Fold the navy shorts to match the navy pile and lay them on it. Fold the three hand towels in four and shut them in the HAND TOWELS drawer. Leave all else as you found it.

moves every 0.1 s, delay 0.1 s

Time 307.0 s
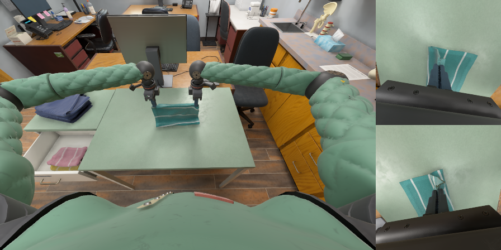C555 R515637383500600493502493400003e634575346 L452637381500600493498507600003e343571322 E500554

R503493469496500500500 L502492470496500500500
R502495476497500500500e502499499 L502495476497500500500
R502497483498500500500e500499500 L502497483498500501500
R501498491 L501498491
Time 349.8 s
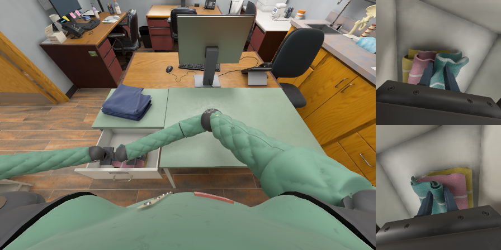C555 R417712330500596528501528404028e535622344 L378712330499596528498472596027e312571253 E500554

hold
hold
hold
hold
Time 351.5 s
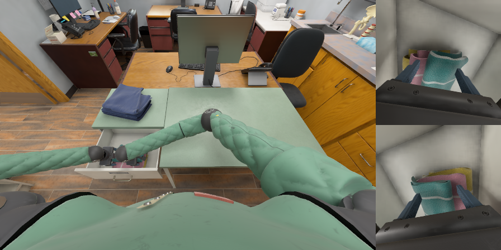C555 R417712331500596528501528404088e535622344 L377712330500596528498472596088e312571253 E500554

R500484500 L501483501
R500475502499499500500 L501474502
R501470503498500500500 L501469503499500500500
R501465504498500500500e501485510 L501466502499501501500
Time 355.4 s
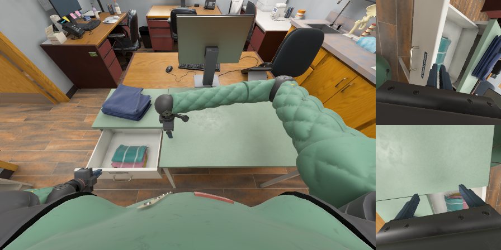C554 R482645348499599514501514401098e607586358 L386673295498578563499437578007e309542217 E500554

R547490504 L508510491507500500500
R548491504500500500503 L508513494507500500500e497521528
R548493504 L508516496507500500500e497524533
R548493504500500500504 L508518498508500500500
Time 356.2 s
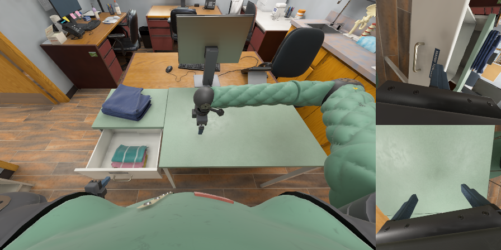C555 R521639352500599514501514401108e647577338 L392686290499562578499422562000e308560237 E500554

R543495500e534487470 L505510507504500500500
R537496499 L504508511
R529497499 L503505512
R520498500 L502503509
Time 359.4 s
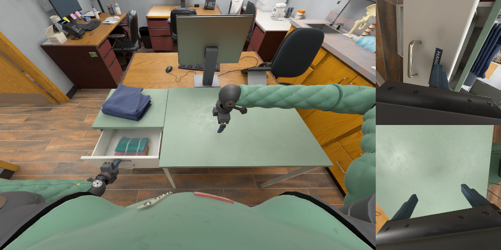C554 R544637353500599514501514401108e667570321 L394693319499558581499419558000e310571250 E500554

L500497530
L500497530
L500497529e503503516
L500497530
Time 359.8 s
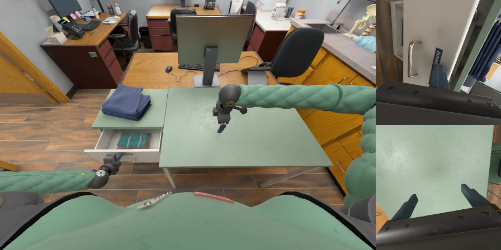C554 R544637353500599514501514401108e667570321 L394693330499558581499419558000e310572253 E500554

L500497531
L500496531
L500496530
L500496529
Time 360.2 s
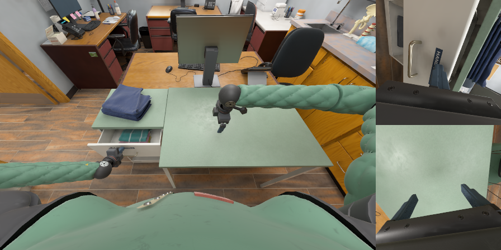C554 R544637353500599514501514401108e667570321 L393693341499558581499419558000e311573258 E500554

L500496530
L500496531
L500496531
L500496528
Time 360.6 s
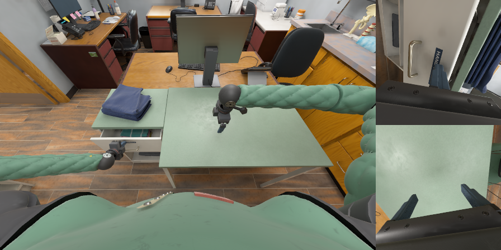C554 R544637353500599514501514401108e667570321 L393693352499559581499419559000e313575262 E500554

L500496525
L500496522e505503516
L500496520
L500496518
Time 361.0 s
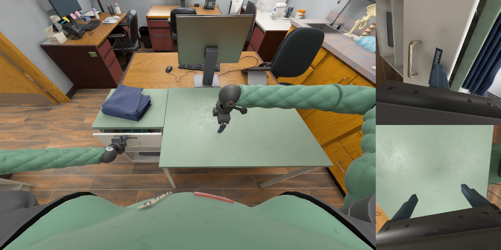C555 R544637353500599514501514401108e667570320 L393693360499558581499419558000e314576267 E500554

L500496514
L500496511
L500496509
hold
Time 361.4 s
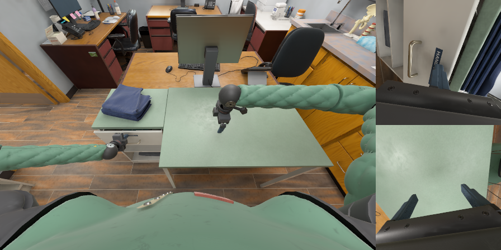C555 R544637353500599514501514401108e667570320 L393693364499558581499419558000e315576269 E500554

hold
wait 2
L500496505
L500496507
L500496509
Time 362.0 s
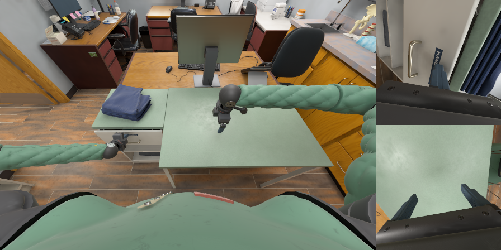C555 R544637353500599514501514401108e667570320 L393693365499558581499419558000e315576270 E500554

L500496509
L500496509
L500495508
L500495509
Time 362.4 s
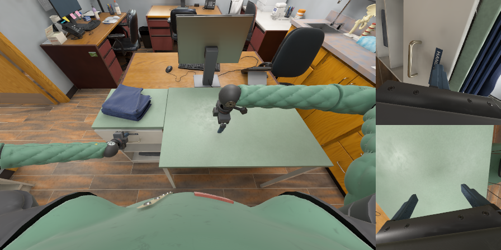C555 R544637353500599514501514401108e667570320 L393693367499558581499419558000e315577271 E500554

L500495509
L500495509
L500495509
L500495509
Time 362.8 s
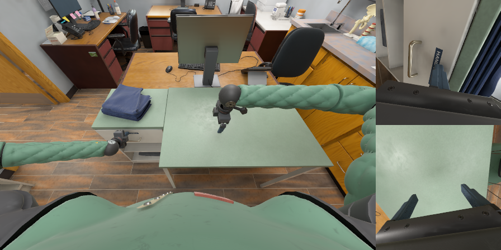C555 R544637353500599514501514401108e667570320 L393693369499559581499419559000e315577271 E500554

L500495508
L500495508
L500496509
L501498499500500500500
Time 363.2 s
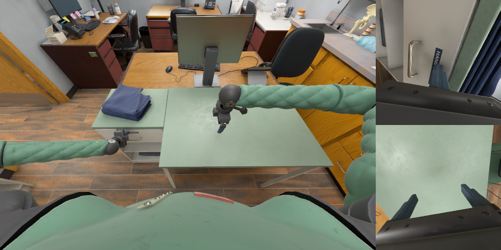C554 R544637353500599514501514401108e667570320 L393693370499559581499419559000e316577272 E500554

L500497499501500500500
hold
hold
hold
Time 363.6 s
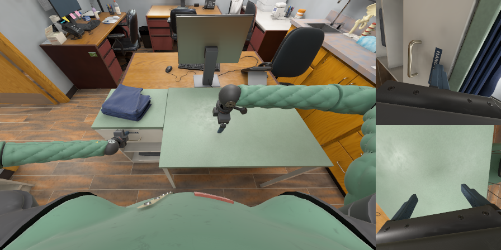C555 R544637352500599514501514401108e667570320 L393693370499558581499419558000e315577271 E500554

hold
L500495491501499501510
L500492482500499501509
L501489470499500501500
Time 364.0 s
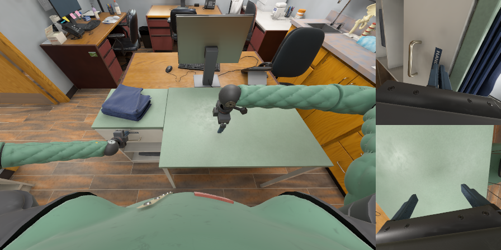C555 R544637352500599514501514401108e667570320 L393692368498558581499419558010e315577271 E500554

L501485465498500500513
L500480462496500500500
L501476465494500500524
L501471467492500500500
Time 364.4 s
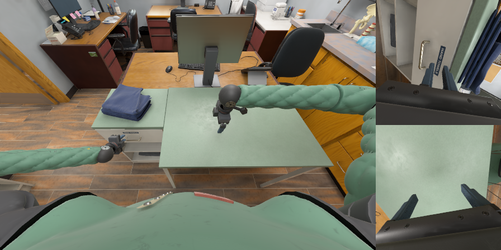C555 R544637352500599514501514401108e667570320 L393685354498562579499421562032e312572262 E500554

L500466469490500500520
L500461471490500500500
L500459473490500500517
L500459477490500500500
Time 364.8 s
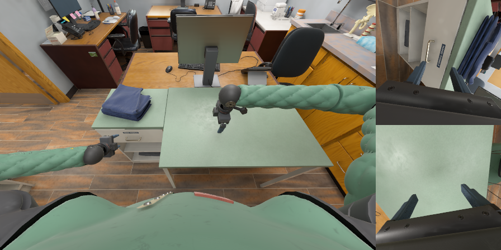C555 R544637353500599514501514401108e667570320 L393671342498572570499430572071e308561248 E500554

L500458480490500500516
L500458483491500500500
L499457485492500500512
L499465489493500500500e500489478
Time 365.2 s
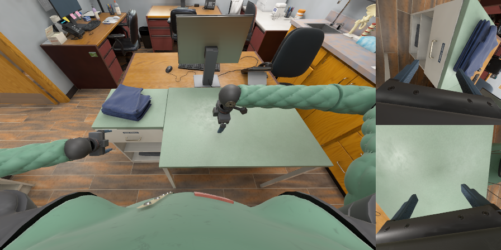C554 R544637353500599514501514401108e667570321 L393654334498581559499441581103e307551234 E500554

L500480494e500496490
L500493499e499502500
Le500501504
hold
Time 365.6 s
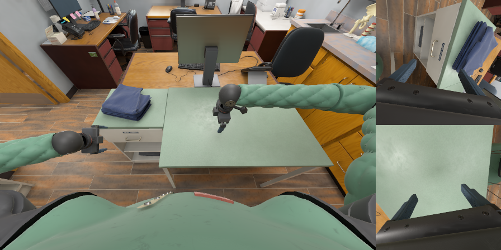C554 R544637353500599514501514401108e666570321 L392647332498584555499445584105e307547227 E500554

hold
hold
hold
hold
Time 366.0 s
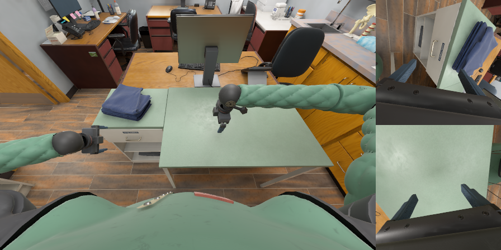C554 R544637353500599514501514401108e667570321 L392647332498583555499445583105e307547227 E500554

hold
hold
hold
hold
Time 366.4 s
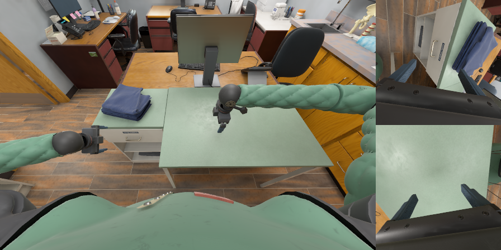C554 R544637353500599514501514401108e667570321 L392647332498583555499445583105e307547227 E500554

done
